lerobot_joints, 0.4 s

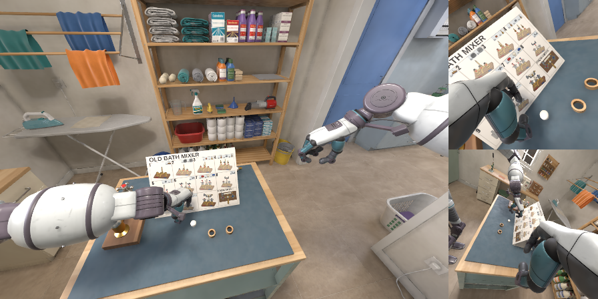R joints 90 90 -76 116 120 -70 -50, 473 -419 344, 0 0 -100, 32 95 0, 13, tips 24 35 134, 26 82 136, 9 54 93. L joints 85 52 -104 128 32 -59 70, 521 87 95, -1 0 -100, -91 41 1, 19, tips 24 -31 133, 25 -86 135, 8 -55 92. Torso joints 561. Base. Camera 124 -16 707, 79 -15 -59, -18 -98 0
{"right_j1.pos": 89.8, "right_j2.pos": 90.3, "right_j3.pos": -75.9, "right_j4.pos": 115.6, "right_j5.pos": 119.5, "right_j6.pos": -69.5, "right_j7.pos": -49.7, "right_grip.pos": 11, "right_thumb_x.pos": 24.5, "right_thumb_y.pos": 34.9, "right_thumb_z.pos": 133.6, "right_index_x.pos": 25.8, "right_index_y.pos": 82.1, "right_index_z.pos": 135.9, "right_middle_x.pos": 8.8, "right_middle_y.pos": 54.3, "right_middle_z.pos": 93.0, "left_j1.pos": 84.7, "left_j2.pos": 52.0, "left_j3.pos": -104.3, "left_j4.pos": 128.3, "left_j5.pos": 31.8, "left_j6.pos": -58.8, "left_j7.pos": 70.3, "left_grip.pos": 16, "left_thumb_x.pos": 23.9, "left_thumb_y.pos": -31.1, "left_thumb_z.pos": 133.3, "left_index_x.pos": 25.3, "left_index_y.pos": -85.7, "left_index_z.pos": 135.4, "left_middle_x.pos": 8.4, "left_middle_y.pos": -54.5, "left_middle_z.pos": 92.5, "t1.pos": 561.3, "forward.pos": 0.0, "left.pos": 0.0, "turn_left.pos": 0.0}

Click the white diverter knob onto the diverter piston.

{"right_j1.pos": 89.8, "right_j2.pos": 90.4, "right_j3.pos": -75.9, "right_j4.pos": 115.6, "right_j5.pos": 119.6, "right_j6.pos": -69.4, "right_j7.pos": -49.7, "right_grip.pos": 11, "right_thumb_x.pos": 24.4, "right_thumb_y.pos": 34.9, "right_thumb_z.pos": 133.6, "right_index_x.pos": 25.7, "right_index_y.pos": 82.6, "right_index_z.pos": 135.8, "right_middle_x.pos": 8.0, "right_middle_y.pos": 54.2, "right_middle_z.pos": 92.7, "left_j1.pos": 79.2, "left_j2.pos": 48.4, "left_j3.pos": -104.2, "left_j4.pos": 126.7, "left_j5.pos": 25.4, "left_j6.pos": -61.2, "left_j7.pos": 74.9, "left_grip.pos": 16, "left_thumb_x.pos": 23.9, "left_thumb_y.pos": -30.9, "left_thumb_z.pos": 133.4, "left_index_x.pos": 24.7, "left_index_y.pos": -85.5, "left_index_z.pos": 135.3, "left_middle_x.pos": 8.5, "left_middle_y.pos": -54.3, "left_middle_z.pos": 91.8, "t1.pos": 561.4, "forward.pos": -0.1, "left.pos": 0.0, "turn_left.pos": 0.0}
